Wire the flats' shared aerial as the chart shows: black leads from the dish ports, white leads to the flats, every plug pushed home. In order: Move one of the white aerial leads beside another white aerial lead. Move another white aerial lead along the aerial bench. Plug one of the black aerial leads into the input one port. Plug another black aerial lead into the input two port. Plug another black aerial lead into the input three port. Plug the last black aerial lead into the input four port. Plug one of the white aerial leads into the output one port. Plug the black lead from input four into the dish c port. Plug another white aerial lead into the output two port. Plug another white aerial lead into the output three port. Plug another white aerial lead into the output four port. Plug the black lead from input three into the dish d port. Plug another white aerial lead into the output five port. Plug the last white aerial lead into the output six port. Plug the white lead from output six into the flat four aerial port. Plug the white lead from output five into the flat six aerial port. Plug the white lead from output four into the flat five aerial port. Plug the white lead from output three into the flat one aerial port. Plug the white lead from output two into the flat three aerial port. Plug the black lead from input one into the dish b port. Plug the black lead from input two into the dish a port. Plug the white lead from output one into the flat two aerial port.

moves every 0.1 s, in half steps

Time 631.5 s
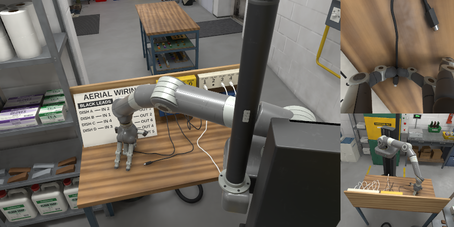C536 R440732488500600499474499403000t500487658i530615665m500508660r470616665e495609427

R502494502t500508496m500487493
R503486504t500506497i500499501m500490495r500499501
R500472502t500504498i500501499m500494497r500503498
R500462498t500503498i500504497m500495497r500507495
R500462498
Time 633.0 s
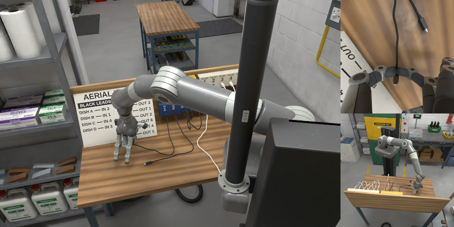C536 R442720490500600501470501405000t500486658i530616664m500509661r470614666e496600425

R549438529504524501500
R558428533506530501500i500501499
R563426540506532499500
R568428544506534499500r500504497
R572432547506538499500
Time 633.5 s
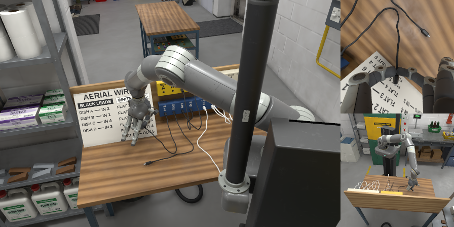C536 R459700501500600507442505418000t500486658i530614666m500509661r470615666e501582422

R574436546505540497500i500504497r500504496
R575440548505540497500r500503497
R577442550505540497500i500504496
R578442552505540497500
R577442550504540497500i500502498r500506495
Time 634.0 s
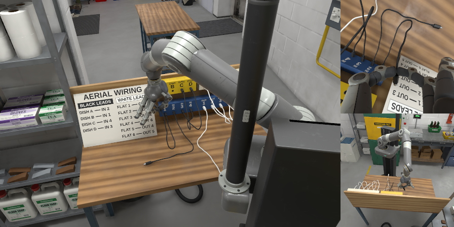C536 R481684514505599511416510447000t500486658i530615665m500509661r470613666e507572423

R575438550504540497500
R573438549501538496500
R564448544501534496500
R553468540502528498500e518494527
R531502533500516498500
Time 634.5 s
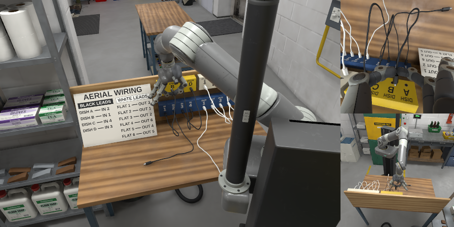C536 R498671526510599510404512477000t500486658i530615665m500509661r470615665e513568428

R513532526500508500500
R502542518
R498536513
R499520506r500504497
Ri500503497r500503497
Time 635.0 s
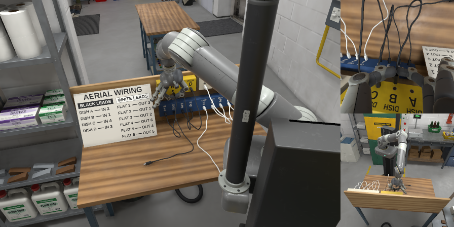C536 R499679530510599510403512478000t500486658i530615665m500509661r470616664e512574434

Ri500503498r500502498
hold
Ri500503497r500496503
R501498506500498500500r500494504
R500496512
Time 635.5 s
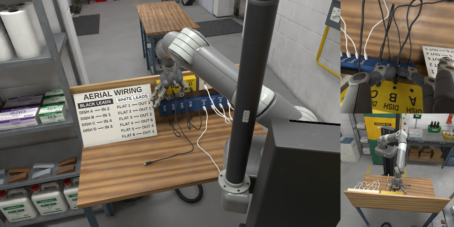C536 R499679531510599510403512477000t500486658i530613667m500509661r470613666e512574434

R500496512498498498500
R498498511
R496500511500500500500
R498502511
R500500512502498502500
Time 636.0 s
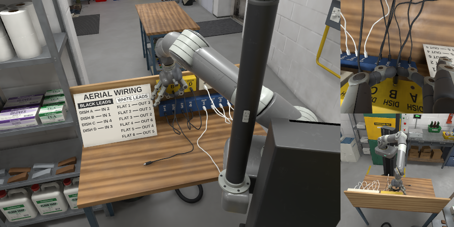C536 R498679534510599510404512477000t500486658i530611668m500509661r470611667e512576437

R500498512502496502500
R498496513i500505496
R497498515502498502500i500506496
R497500515i500506495r500501499
R497500517i500506495r500502499
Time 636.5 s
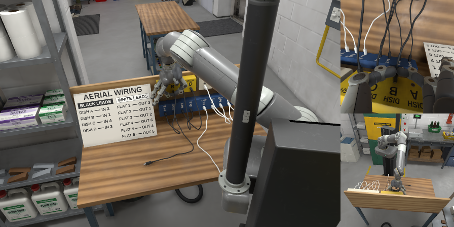C536 R498679536509599511404512475000t500486658i530615665m500509661r470611667e513577438

R497500517t500504498r500503498
R496498519t500505498i500498501m500493496r500502499
Ri500496503m500492495
Rt500506497i500495503m500491495r500499501
Ri500497502r500498501
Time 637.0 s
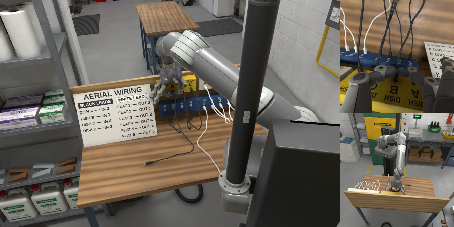C536 R498679538510599511404512475000t500486658i530613666m500509661r470614666e513578440

Ri500497502m500490494r500497502
R497498507
R498498502t500507496i500497502m500488493r500498502
R500498498t500508496i500497502r500497502
Rt500508495i500497502m500487492r500496502
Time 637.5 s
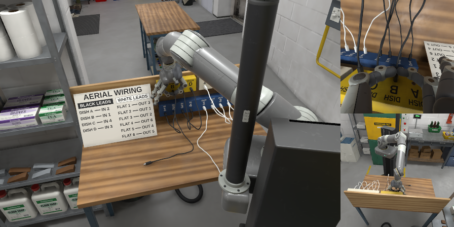C536 R498679537509599512404512475000t500486658i530610668m500508661r470609669e513577439

R502500498t500509495i500497502m500486492r500498501
Ri500497502m500485491r500498501
Rt500510494i500497502r500498501
Ri500497502m500484490r500496502
hold
Rt500506496i500503498m500490493r500503498
Rt500498498i500513491m500502497r500512492
Rt500493499i500516489m500510499r500515490
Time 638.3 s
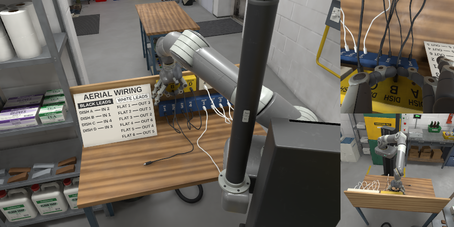C536 R498679537509599511404512475000t500486658i530609669m500509660r470608669e513577439

Rt500492501i500515489m500511500r500513491
Rt500493501i500509492r500509493
Rt500497501i500504496r500506495
Rt500499500i500502498m500501500
R500496498i500505496
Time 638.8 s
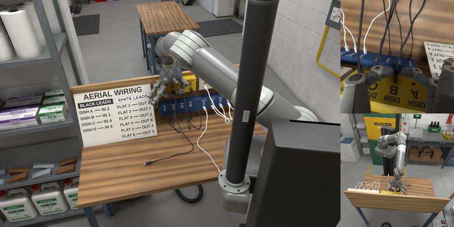C536 R498679537509599511404512475017t500479658i530621660m500519660r470623658e513577439

R499480496
R498464490500498500500i500503497
R498464478500490500500
R497474464500478500500
R499492443498462500500
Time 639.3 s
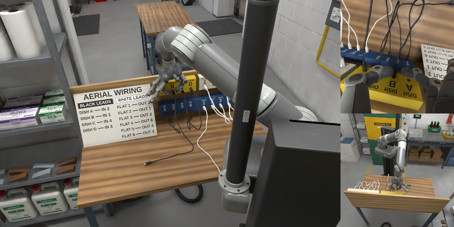C536 R497672532508599512407512466017t500479658i530625657m500519660r470624657e514570433

R499510425498444500500
R493524412498432500500
R483530403496428499500
R473536405496428499500
R464542409496428499500e516472476
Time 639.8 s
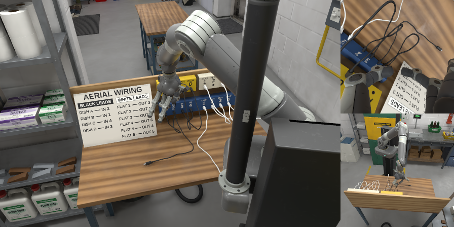C536 R493678508500599512445510417017t500479658i530625657m500519660r470624657e517558419

R457546415496432499500
R449548418496434499500
R448550421496436499500
R450552422495438497500
R452558424495444497500
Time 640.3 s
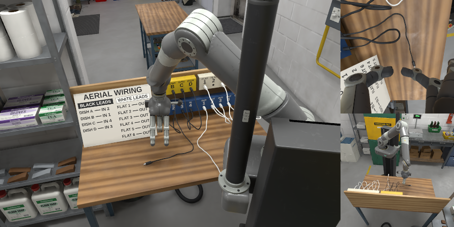C536 R479692485496600507506507400017t500479658i530625657m500519660r470624657e516557416

R455562429495452497500
R463570436493464495500
R471570447493476495500
R480558463495488497500
R489540478497496496500
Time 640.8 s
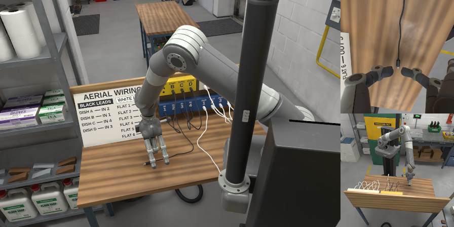C536 R470710469499600500536501407017t500479658i530625657m500519660r470624657e508567415

R498520490
hold
R500498500
hold
hold
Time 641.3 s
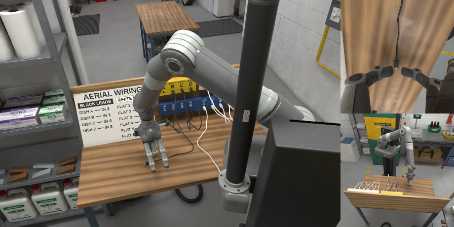C536 R469713468500600500537500407017t500479658i530625657m500519660r470624657e506569415

hold
R502522502
R504544501
R503558504500498500500
R502560502
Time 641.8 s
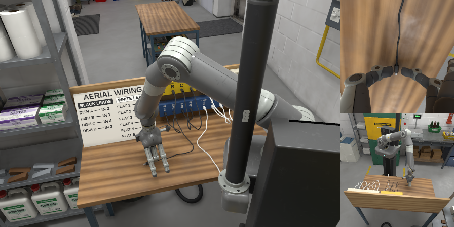C536 R469723469501600500537500407017t500479658i530625657m500519660r470624657e504575418

R502550502
R502538500
R502532500
R500526500
R500514500
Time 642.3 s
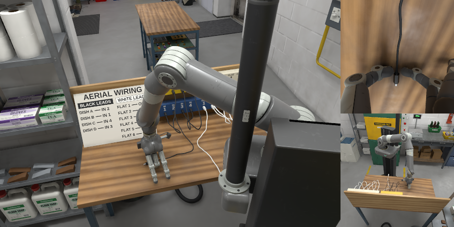C536 R470733469500600500537500407017t500479658i530625657m500519660r470624657e501583421

hold
R502500500
hold
Rt500504500m500496500
Rt500505500m500495500
hold
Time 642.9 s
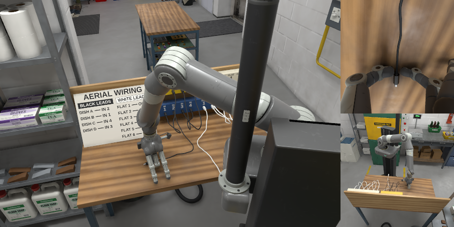C536 R470733469500600500537500407012t500481658i530625657m500517660r470624657e501583421

Rt500504500m500495500
Rt500503500m500495500
Rt500503500m500495500
Rt500504500m500495500
Rt500504500m500498500
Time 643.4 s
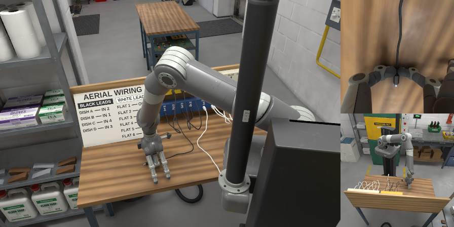C536 R470733469500600500537500407002t500485658i530625657m500511660r470624657e501583421

Rt500504497i500497503m500492496r500498502
Rt500509494i500493506m500484490r500493506
R500500500t500513491i500493506m500478485
R500492500t500511493i500492506m500481488r500492506
R500482500t500509495i500492506m500486492r500492506e509484502
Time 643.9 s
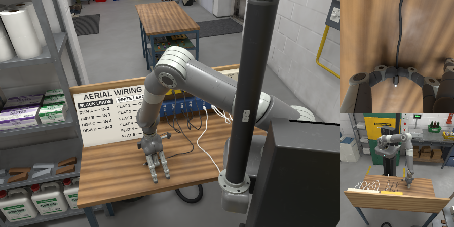C536 R470733469500600500537500407000t500487657i530619662m500508659r470619662e501582421

R500470500t500506496i500492506m500489494r500492506
R500460500t500504498i500492505m500493497r500492505
R500460500t500503499i500492505m500495498r500492505
R502470500i500496502r500496502
R500484500r500500499
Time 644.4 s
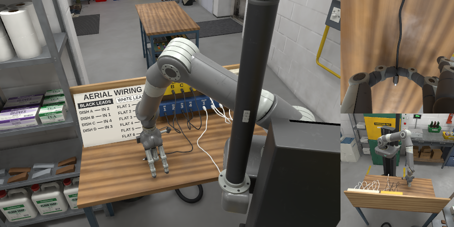C536 R470723469500600500537500407000t500486658i530607670m500509661r470606670e504575419

Ri500502499r500502498
hold
Ri500503498r500503499
R503496504
R505482515500512502500
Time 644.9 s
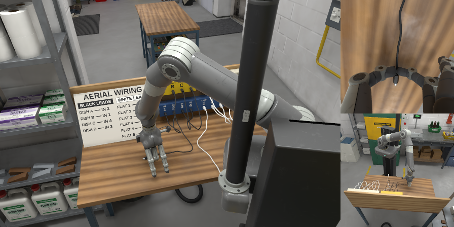C536 R470722469500600500537500407000t500486658i530609668m500509661r470610668e504575419

R510466529503526504500
R515448544505540503500i500501499
R519436555505552503500i500502499r500501499
R521430565505558503500r500502498
R524430569505560503500i500503498r500503498
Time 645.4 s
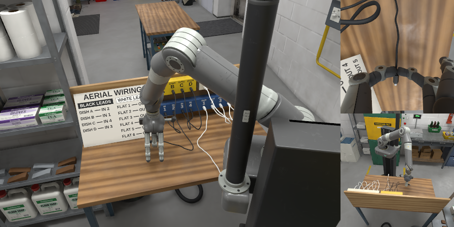C536 R474708482498600505497504400000t500486658i530612667m500509661r470611668e508568418

R522430569507560503500r500504498
R522432569506562501500i500503498r500503498
R520434571506564499500r500502499
R521434573506564499500r500501499
R523434573506564499500i500501499
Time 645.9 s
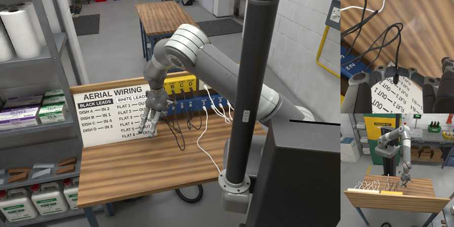C536 R480688502501599511440509421000t500486658i530615665m500509661r470616665e509566417

R522434571504564497500r500501499
R522434571502562498500
R520438569502560498500
R518456560502550498500
R512480549502538500500
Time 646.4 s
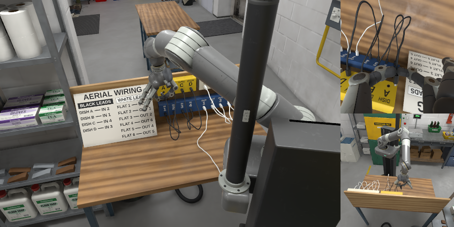C536 R486672521509599510407512466000t500486658i530616664m500509661r470616664e509570425

R505510538502522500500
R501534524500508500500
R497540515
R498534511r500499500
R499518506i500498502r500498501
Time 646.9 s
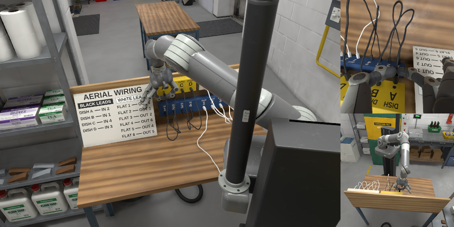C536 R487679527510599509404512476000t500486658i530616664m500509661r470616664e508578432

Ri500497502r500497502
Ri500496503r500497502
Rr500497502
hold
hold
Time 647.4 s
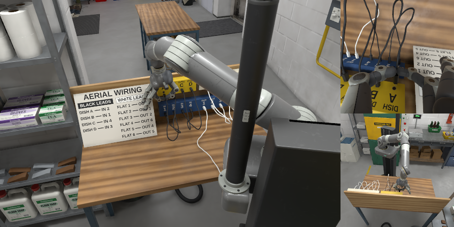C536 R487679528510599510404512476000t500486658i530612667m500509661r470612666e508578432

R501496506498502498500
R502494512494502499500
R501498514
R498500513
R498500511
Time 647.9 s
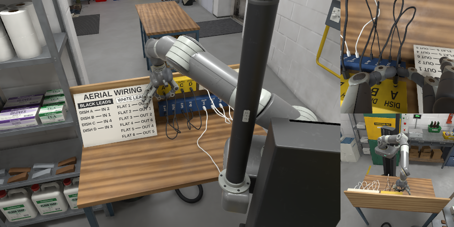C536 R487679531511599507404512477000t500486658i530612667m500509661r470612667e509580436

R498500511
R498500513500496500500
R498498513502492500500
R497498515502492500500i500499501r500499501
R495498517502494502500i500499500
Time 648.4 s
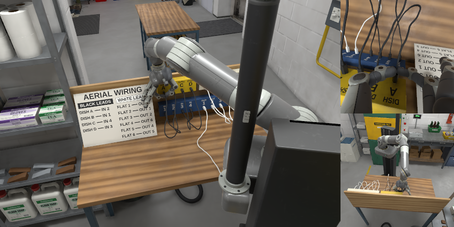C536 R486679534511599508405512472000t500486658i530612667m500509661r470612667e510582439

R496500521i500501499r500501500
R496498519t500504497m500494496r500502499
R493496518t500505497m500493496r500501499
Rm500492496
Rt500506497r500499500
Rt500506496i500499501m500491495r500499501
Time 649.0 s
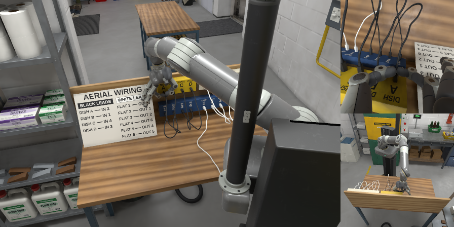C536 R486679535510599508405512471000t500486659i530612666m500509660r470612666e510583440

R497500507t500507496m500490494
R498500502i500498502r500498502
R500500498t500508495i500497502m500489493r500497502
hold
R500500498t500509495i500497502m500487492r500498501
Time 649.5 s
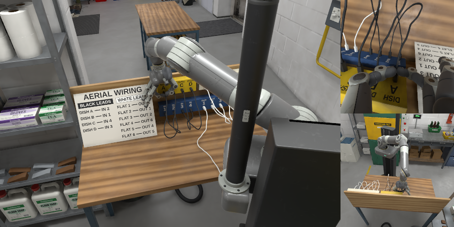C536 R486679535510599509405512471000t500486659i530609669m500509660r470609669e510582439

Ri500497502r500497501
Rt500510494i500497502m500486491r500497502
hold
Ri500498501m500485491r500498501
Rt500506495i500503498m500491493r500503498
Rt500498498i500512491m500502497r500513491
Rt500493500i500516489m500510500r500516489
Rt500492500i500515489m500511500r500514489
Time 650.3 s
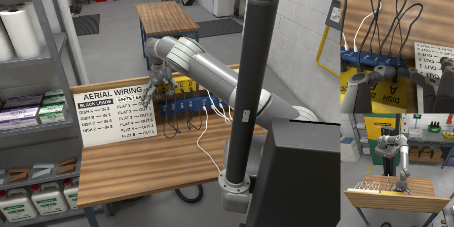C536 R486679535510599508405512471003t500484657i530616664m500511658r470616664e510582439

Ri500509493m500509502r500509493
Rt500497500
hold
R502496498
R499480496
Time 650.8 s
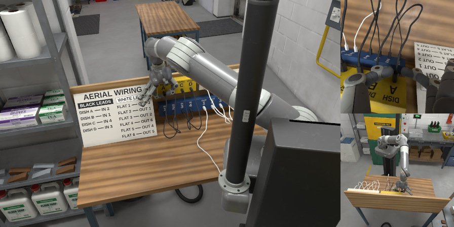C536 R486678534510599508405512471017t500479658i530624657m500519660r470625657e510582439

R498464492e509476494
R503462483500492500500
R507470472500480500500
R513486453500462500500
R522500436500448500500
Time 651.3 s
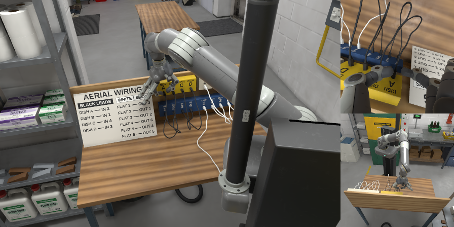C536 R487671528508599510411512456017t500479658i530624657m500519660r470625657e511572432

R530506425498436500500
R533508420498428498500
R535512420498428498500
R537516421498428500500
R541518429498426500500
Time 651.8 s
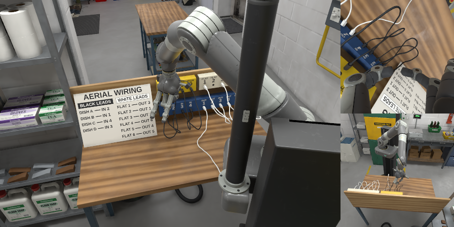C536 R495674506500599512458511410017t500479658i530625657m500519660r470625657e520554417

R547522438498426498500e554450495
R551528447498426498500
R554534455498426498500
R559538460498426498500
R562542465498426498500
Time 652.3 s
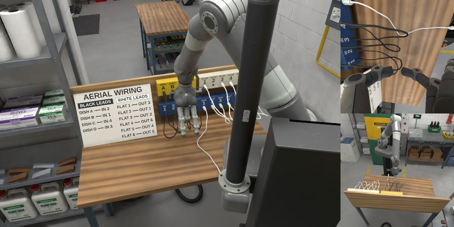C536 R510683491494599508528510405017t500479658i530625657m500519660r470625657e534543419

R563542467498426498500
R563542467498426498500
R563542467498428498500
R563544467499428496500
R563544469499426496500
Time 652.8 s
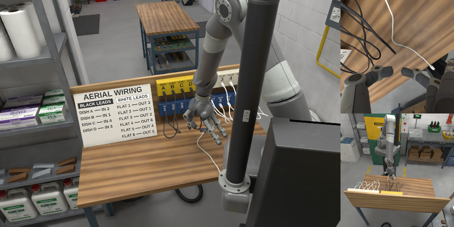C536 R527695482493600502584507447017t500479658i530625657m500519660r470625657e545542430

R563544467500426498500
R564544465500426498500
R568546460499428496500
R567546456501442496500
R562542453503456493500e512514528
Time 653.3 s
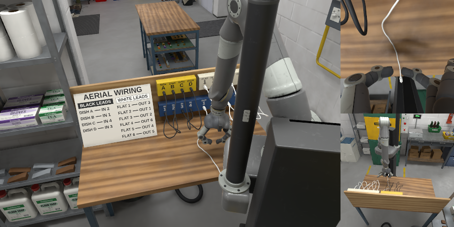C536 R545708471496600498599504511017t500479658i530625657m500519660r470625657e555545443

R549530460505474493500e496512513
R531518471505490495500e493508507
R516510487e495504503
R505504497e496502501
Re496500499
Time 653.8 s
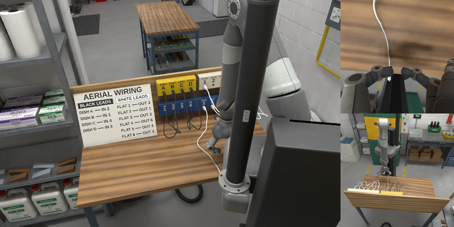C536 R553713464500600500597500524017t500479658i530625657m500519660r470625657e555547446

hold
hold
B499500500
B490500500
B475500500
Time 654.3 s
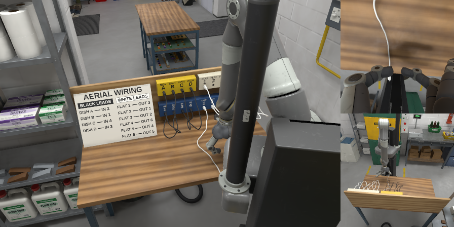C536 R552713463500600500597500524017t500479658i530625657m500519660r470625657e554547444

B463500498
B461500497
B469500497
B484500498
hold
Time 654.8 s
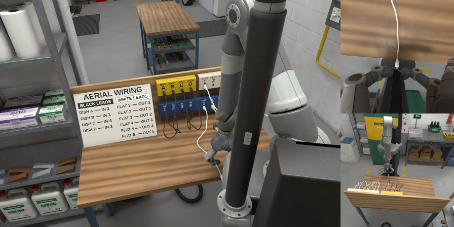C536 R549713446500600501597500523017t500479658i530625657m500519660r470625657e551547428

hold
hold
hold
hold
hold
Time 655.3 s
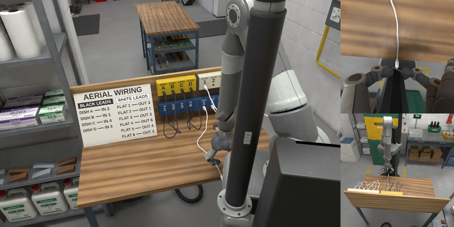C536 R549713447500600500597500523017t500479658i530625657m500519660r470625657e551547428

hold
hold
R500524500504500501500
R500548500506500501500
R502558502507500503500
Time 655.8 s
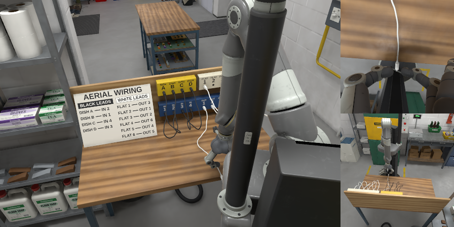C536 R549718447500600503597500524017t500479658i530625657m500519660r470625657e554551434

R500556500509500502500e552556577
R500546498
R500536498
R500530500502500502500
R500526500
